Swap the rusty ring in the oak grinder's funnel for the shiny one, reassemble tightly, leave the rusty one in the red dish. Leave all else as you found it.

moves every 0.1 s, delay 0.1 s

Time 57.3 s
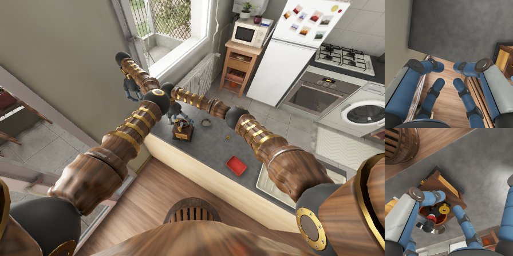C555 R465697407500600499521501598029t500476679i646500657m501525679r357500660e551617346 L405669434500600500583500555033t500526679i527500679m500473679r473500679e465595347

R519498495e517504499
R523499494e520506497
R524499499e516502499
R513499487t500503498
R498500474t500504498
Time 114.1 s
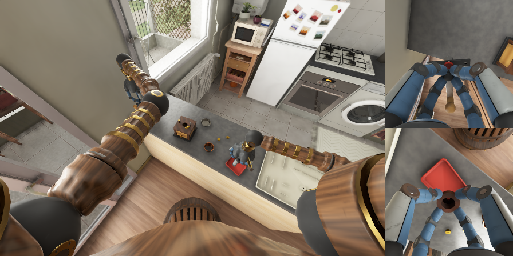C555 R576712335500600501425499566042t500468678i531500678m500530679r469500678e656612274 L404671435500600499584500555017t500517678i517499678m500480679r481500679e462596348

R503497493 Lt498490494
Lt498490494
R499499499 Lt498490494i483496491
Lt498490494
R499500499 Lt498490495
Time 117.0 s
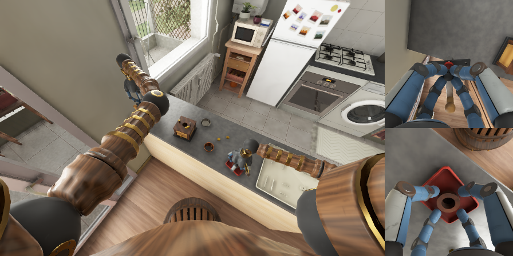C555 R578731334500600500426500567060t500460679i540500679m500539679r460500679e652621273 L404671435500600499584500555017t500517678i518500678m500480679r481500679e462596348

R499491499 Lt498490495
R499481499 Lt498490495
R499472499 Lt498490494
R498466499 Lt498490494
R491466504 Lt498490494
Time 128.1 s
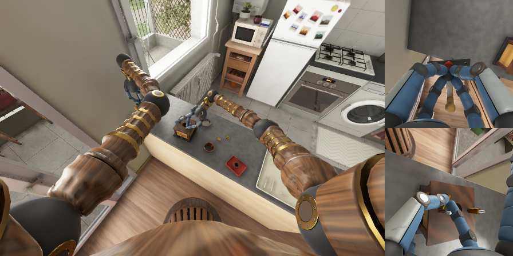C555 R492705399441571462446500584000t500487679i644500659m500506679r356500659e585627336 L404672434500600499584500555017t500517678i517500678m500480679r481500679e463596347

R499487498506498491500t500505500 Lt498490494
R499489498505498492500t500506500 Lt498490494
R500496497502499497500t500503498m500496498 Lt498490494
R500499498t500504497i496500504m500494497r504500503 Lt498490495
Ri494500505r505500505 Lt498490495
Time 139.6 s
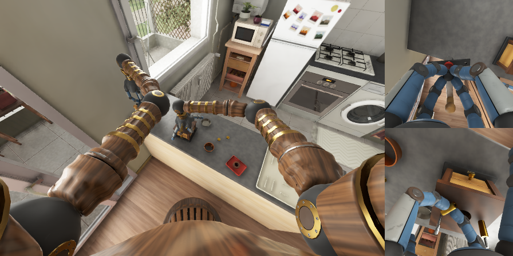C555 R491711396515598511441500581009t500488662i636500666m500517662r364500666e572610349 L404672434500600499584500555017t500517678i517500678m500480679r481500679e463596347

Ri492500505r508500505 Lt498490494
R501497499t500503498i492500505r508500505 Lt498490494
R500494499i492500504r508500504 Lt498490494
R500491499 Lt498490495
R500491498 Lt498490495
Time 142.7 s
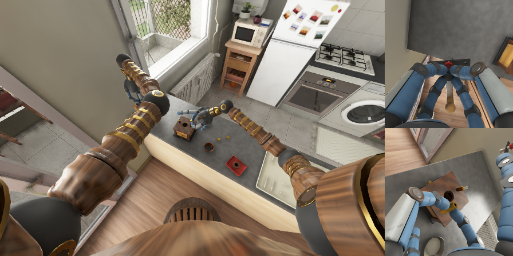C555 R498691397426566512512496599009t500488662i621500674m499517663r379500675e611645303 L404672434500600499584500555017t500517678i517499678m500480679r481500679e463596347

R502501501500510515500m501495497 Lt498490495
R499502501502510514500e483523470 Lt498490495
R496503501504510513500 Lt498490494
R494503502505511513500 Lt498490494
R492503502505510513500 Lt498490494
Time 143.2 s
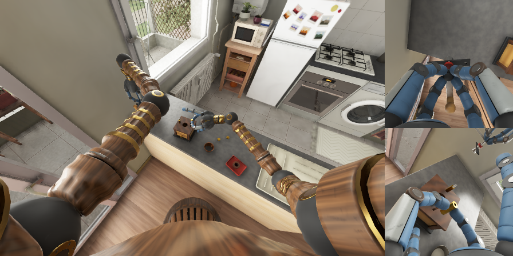C555 R498691399414543528531500595009t500488662i621500674m499517663r379500675e603659284 L404672434500600499584500555017t500517678i517500678m500480679r481500679e463596347

R494502500503506508500 Lt498490494
Lt498490495
Lt498490495
Lt498490495
Lt498490494
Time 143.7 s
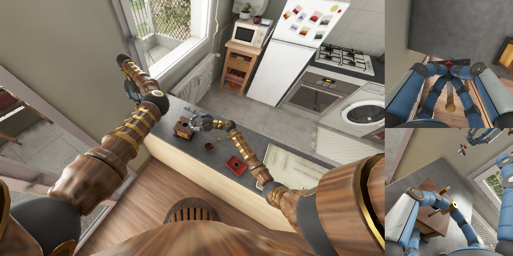C555 R496692401413531538540500592009t500488662i621500674m499517663r379500675e595666276 L404672435500600499584500555017t500517678i517500678m500480679r481500679e463596348

Lt498489494i483496491
R499499498 Lt498489494
R497500498501500500500 Lt498490494
R495501499502500501500 Lt498490494
R494502499 Lt498490494
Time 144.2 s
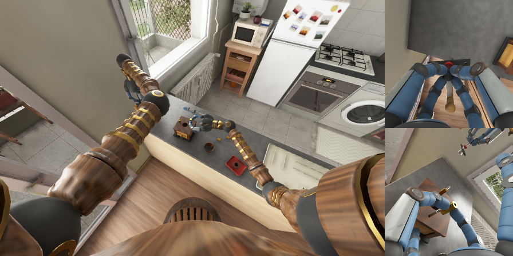C555 R495692401413530538540499592009t500488662i621500674m499517663r379500675e594666276 L404672435500600500584500555017t500517678i518499678m500480679r481500679e463596347

R495503499501500501500 Lt498490494
Lt498490494
Lt498490494
Lt498490494
Lt498490494
Lt498490495
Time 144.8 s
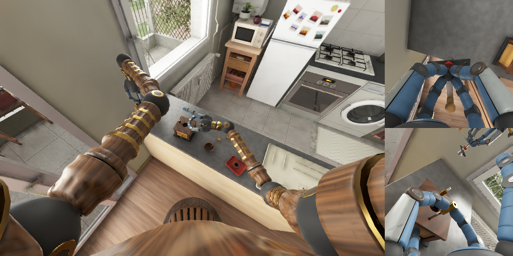C555 R494693401412529539540499592009t500488662i621500674m499517663r379500675e592666275 L404672435500600499584500555017t500517678i518500678m500480679r481500679e463596347

R500500499 Lt498490495
R500501499 Lt498490495
R500502498 Lt498490494
R500502498 Lt498490494
R500502498 Lt498490494
R500501498 Lt498490494
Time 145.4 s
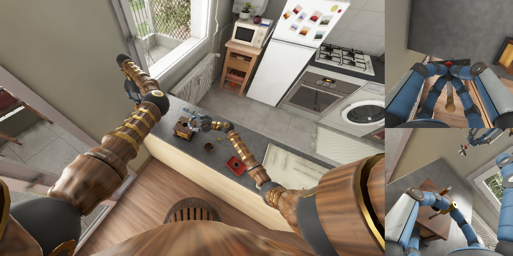C555 R494695401412529539540499592009t500488662i621500674m500517663r379500675e592666275 L404672435500600499584500555017t500517678i518499678m500480679r481500679e463596347

R500502498 Lt498490494
R500502498 Lt498490494
R500501498 Lt498490495
Lt498490495
Lt498490495
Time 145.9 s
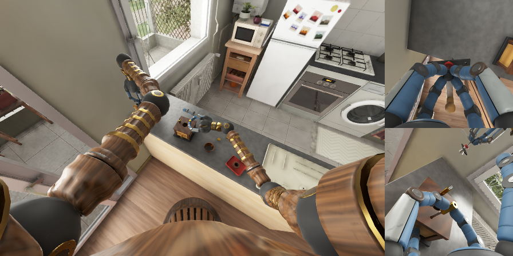C555 R494696401412529539540499592009t500488662i621500674m500517663r379500675e591667275 L404672435500600499584500555017t500517678i518500678m500480679r481500679e463596347

Lt498490494
Lt498490494
R500501498e504497505 Lt498490494
R500503498 Lt498490494
R501504498 Lt498490494
R501504498 Lt498490495
R501504498 Lt498490495
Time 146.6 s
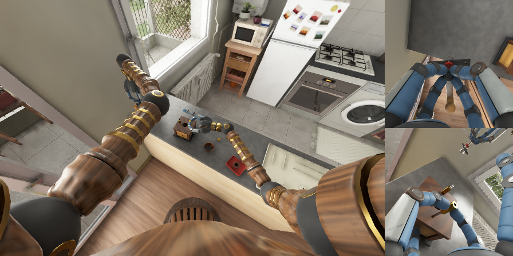C555 R494697401412529539540499592009t500488662i621500674m500517663r379500675e592666275 L404672435500600499584500555017t500517678i518499678m500480679r481500679e463596347

R500505498500500499500 Lt498490495
R500506498499500497500 Lt498490494
R500506498499500496500 Lt498490494
R500505499498500495500 Lt498490494
R500505498498500495500 Lt498490494i483497490
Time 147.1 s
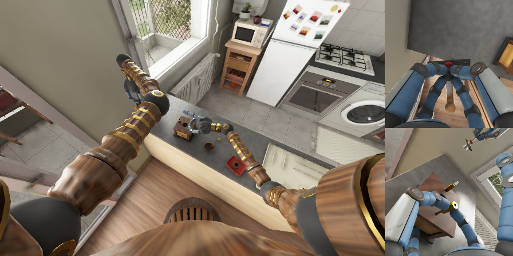C555 R494701401414533538540498592009t500488662i621500674m500517663r379500675e593666277 L404672435500600499584500555017t500517678i518499678m500480679r481500679e463596347

R500504498498500495500 Lt498490494
R500504498498500496500 Lt498490495
R499504498498500496500 Lt498490494
R499504499 Lt498490494
R499502499 Lt498490494
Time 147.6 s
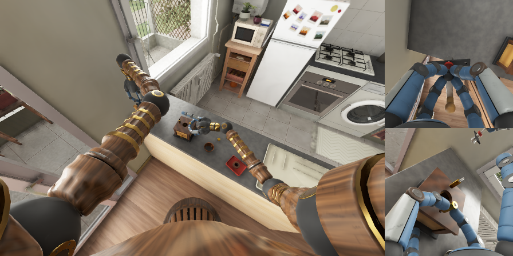C555 R494704401417541537540498592008t500489662i621500674m500516663r379500675e595664279 L404672435500600499584500555017t500517678i517500678m500480679r481500679e463596347

R500501498500500499500 Lt498490495
Lt498490495
Lt498490495
Lt498489494
Lt498489494
R499499499 Lt498490494
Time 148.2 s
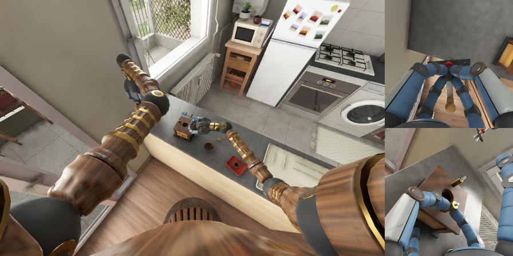C555 R494705401417542537540498592008t500489662i621500674m500516663r379500675e595664279 L404672435500600499584500555017t500517678i517500678m500480679r481500679e463596347

Lt498490494
R499498498 Lt498490494
Lt498490494
Lt498490495i483496491
Lt498490495
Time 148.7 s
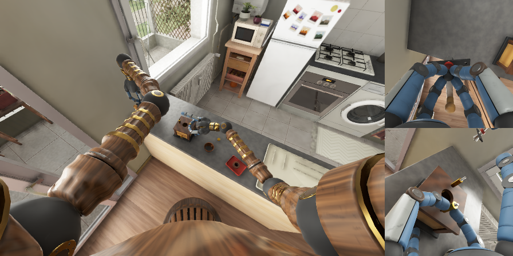C555 R494705401417542537540498592008t500489662i621500674m500516663r379500675e595664279 L404672435500600499584500555017t500517678i517500678m500480679r481500679e463596347

Rt500502499m500497499 Lt498490495
Rt500501500m500499500 Lt498489494i483496490
Rt500499500m500501500 Lt498489494
Rt500498500m500502500 Lt498490494
R499500499t500497500m500502500 Lt498490494
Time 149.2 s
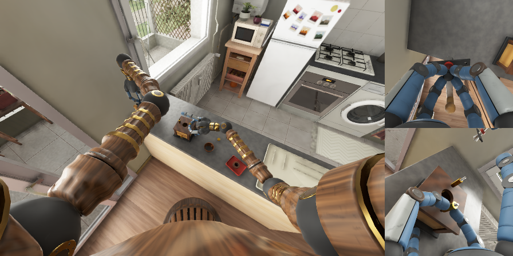C555 R494705401417542537540498592009t500489662i621500674m499517663r379500675e595664279 L404672435500600499584500555017t500517678i517500678m500480679r481500679e463596347

Rt500497500m500503500 Lt498490494
Rt500491500i508500496m500507499r492500495 Lt498490494
Rt500489500i514500492m500508499r485500490 Lt498490494
Ri516500490m500505500r484500489 Lt498490495
Rt500495501i514500490r485500489 Lt498490495
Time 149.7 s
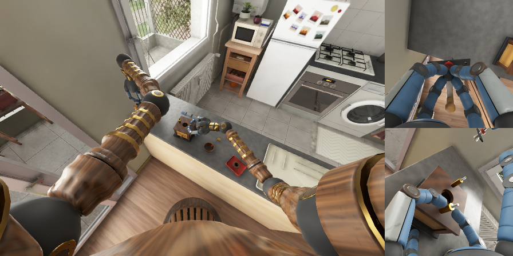C555 R494705401417542537540498592025t500479662i628500671m499523662r372500671e595664279 L404672435500600499584500555017t500517678i517500678m500480679r481500679e463596347

R502497497i511500491r490500492 Lt498490495
R508492494i508500494r493500494e506498498 Lt498489494
R514488492i505500496r495500497e511497496 Lt498489494
R518485491499499498500 Lt498490494
R519481490497497495500m501500500 Lt498490494
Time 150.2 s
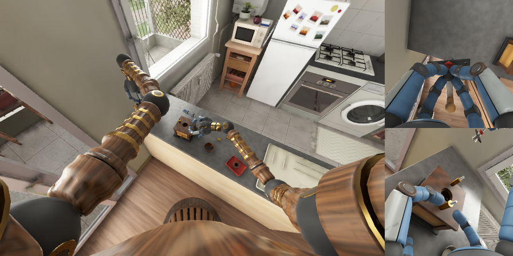C555 R499702399417543537540498592032t500474663i646500658m499526663r355500658e599664276 L404672435500600499584500555017t500517678i517500678m500480679r481500679e463596347

R519476491495495490500i503500497 Lt498490494
R519474491494493485500 Lt498490494
R518475490493492484500 Lt498490495
R520480487494491484500 Lt498490495
R523487481497490484500 Lt498490495
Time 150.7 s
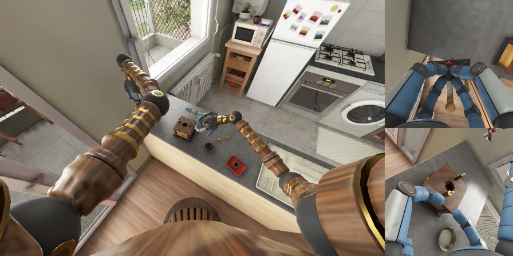C555 R509691394427564523530499595032t500474663i644500660m500526663r354500658e616651288 L404672435500600499584501555017t500517678i517500678m500480679r481501679e462596347

R526493476500489485500e527473516 Lt498489494i483496491
R528497473500488485500 Lt498489494
R530500472500488484500 Lt498489494
R530501472500488484500 Lt498489494
R530502472500488484500 Lt498490494
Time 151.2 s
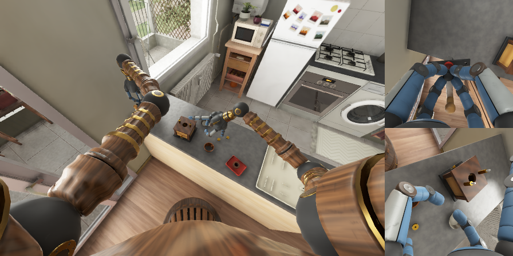C555 R524689382443581512511494599032t500474663i644500659m500526663r354500658e628641291 L404672434500600499584500555017t500517678i518500678m500480679r481500679e463597347

R530502472500489484500 Lt498490494
R530502471499489484500e520474508 Lt498489494
R529501471499488484500 Lt498490494
R530501472500488484500 Lt498490494
R530502472500488484500 Lt498490494
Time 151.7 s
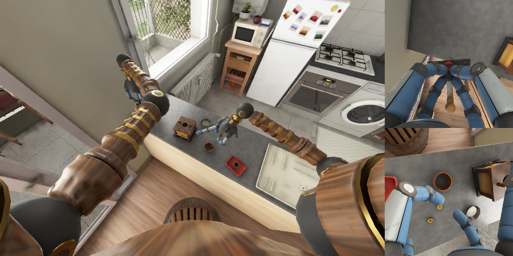C555 R542691367468595503488493599032t500474663i644500659m500526663r354500658e640628291 L404672435500600499584500555017t500517678i518500678m500480679r481500679e462597347

R529502471499489485500 Lt498490494
R527502472499489485500 Lt498490494
R523502476500491486500 Lt498490494
R516501483500493490500 Lt498490494
R510500489499496494500 Lt498490495
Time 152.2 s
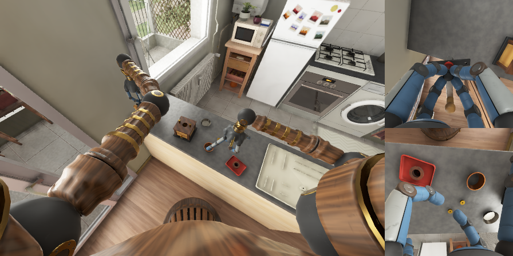C555 R559692353495600501468497595032t500474663i644500659m500526663r354500658e647617291 L404672435500600499584500555017t500517678i518500678m500480679r481500679e462597347

Re500494507 Lt498490495
Lt498490495i483496490
Lt498489494
Lt498489494
Lt498490494
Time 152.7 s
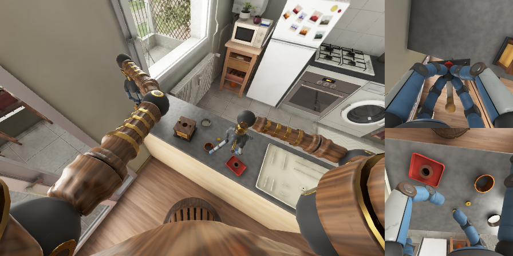C555 R562692350500600500465500594032t500474663i644500659m500526663r354500658e649614292 L404672435500600499584500555017t500517678i517500678m500480679r481500679e462597347

Lt498490494
Lt498490494
R498500498 Lt498490494
Lt498490495
Lt498490495
R499499499 Lt498490495
Ri503500497 Lt498489494
Rt500493505i499500500m500507505r503500503 Lt498489494
Rt500472515i489500508m500530516r513500510 Lt498490494
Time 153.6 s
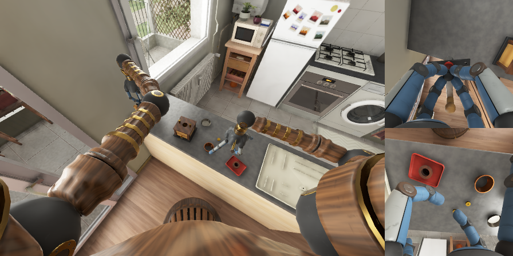C555 R562693350500600500465500594032t500474663i644500659m500526663r354500658e648615292 L404672435500600499584500555017t500517678i517500678m500480679r481500679e462597347

Rt500446518i477500514m500560519r526500517 Lt498490494
Rt500432510i476500513m500567510r531500517 Lt498490494
Rt500447501i479500509m500555500r523500512 Lt498490494
Rt500470496 Lt498490495
Rr505500502 Lt498490495
